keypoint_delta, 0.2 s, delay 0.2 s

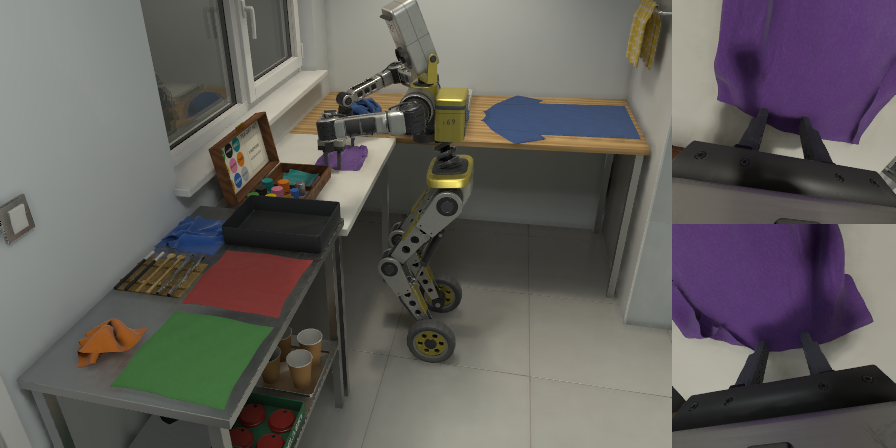R -1 945 2519, 0 100 0, -97 0 26, 46. L -63 946 2271, 0 100 0, 97 0 -26, 44. Base. Camera 959, -3 48 88, 100 5 0

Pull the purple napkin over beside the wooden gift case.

R503491489500501499500501499 L499503499496500501505500498 B500500500
